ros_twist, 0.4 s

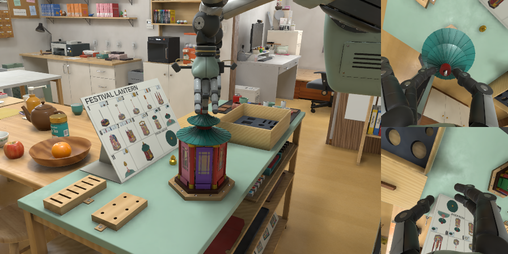R 560 -325 1019, -1 0 -100, -47 88 1, 40, tips 0 -30 145, 23 28 146, 0 28 147, -23 99 132. L 445 -10 1062, -4 7 -100, 47 -88 -9, 33, tips 0 26 144, 23 -103 129, 0 -24 147, -23 -103 129. Base. Camera 78 792 1310, 43 -84 -33, -89 -46 1

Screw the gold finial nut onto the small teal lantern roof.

right_twist: {linear: {x: 0.000, y: 0.000, z: 0.000}, angular: {x: 0.00, y: 0.00, z: 0.00}}
right_gripper: {position: 0.040}
right_thumb: {thumb_x: 0.000, thumb_y: 0.000, thumb_z: 0.000}
right_index: {index_x: 0.000, index_y: 0.000, index_z: 0.000}
right_middle: {middle_x: 0.000, middle_y: 0.000, middle_z: 0.000}
right_ring: {ring_x: 0.000, ring_y: 0.000, ring_z: 0.000}
left_twist: {linear: {x: -0.009, y: 0.060, z: 0.089}, angular: {x: 0.00, y: 0.00, z: 0.00}}
left_gripper: {position: 0.033}
left_thumb: {thumb_x: 0.000, thumb_y: 0.000, thumb_z: 0.000}
left_index: {index_x: 0.000, index_y: 0.000, index_z: 0.000}
left_middle: {middle_x: 0.000, middle_y: 0.000, middle_z: 0.000}
left_ring: {ring_x: 0.000, ring_y: 0.000, ring_z: 0.000}
cmd_vel: {linear: {x: 0.000, y: 0.000}, angular: {z: 0.000}}
